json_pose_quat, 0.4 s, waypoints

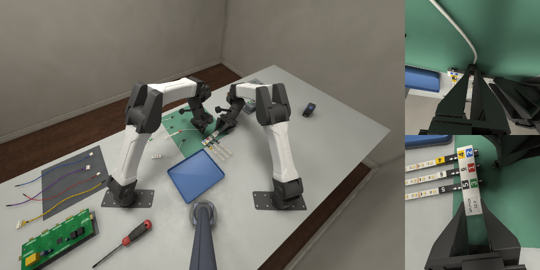R 386 -68 16, -44 46 -77, 72 70 0, 25. L 387 14 22, -35 -34 -87, 69 -72 0, 9. Camera -87 1 634, 59 1 -81, 2 -100 0
{"right": {"position": [0.386, -0.068, 0.016], "rotation": [0.313, -0.366, -0.866, -0.135], "gripper": 0.025}, "left": {"position": [0.387, 0.014, 0.022], "rotation": [0.094, 0.898, 0.359, -0.235], "gripper": 0.009}}

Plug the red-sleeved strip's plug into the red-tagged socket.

{"right": {"rotation": [0.314, -0.366, -0.866, -0.135], "gripper": 0.015}, "left": {"position": [0.382, 0.009, 0.020], "rotation": [0.095, 0.901, 0.353, -0.236], "gripper": 0.000}}
